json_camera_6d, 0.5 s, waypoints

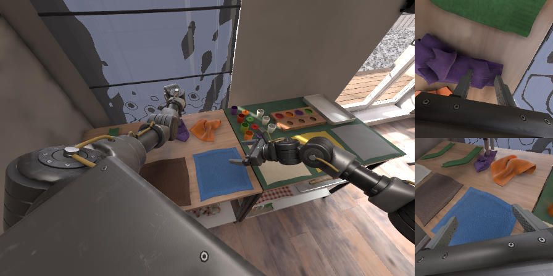R 137 61 653, -65 7 76, 57 -62 54, 110. L -186 -109 946, 0 66 75, -29 -72 63, 44. Base. Head 34 49. Camera 1390, 0 -66 -75
{"right": {"position": [0.137, 0.061, 0.653], "rotation": [-0.508, -0.781, -0.363, 0.565, -0.620, 0.544], "gripper": 0.110}, "left": {"position": [-0.186, -0.109, 0.946], "rotation": [-0.956, 0.218, -0.194, -0.292, -0.719, 0.631], "gripper": 0.044}, "base": [0.000, 0.000, 0.000], "head": [0.599, 0.851]}

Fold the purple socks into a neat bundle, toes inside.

{"right": {"position": [0.137, 0.061, 0.653], "rotation": [-0.505, -0.785, -0.358, 0.572, -0.616, 0.543], "gripper": 0.110}, "left": {"position": [-0.191, -0.117, 0.961], "rotation": [-0.954, 0.225, -0.197, -0.299, -0.722, 0.624], "gripper": 0.034}, "base": [0.000, 0.000, 0.001], "head": [0.597, 0.851]}
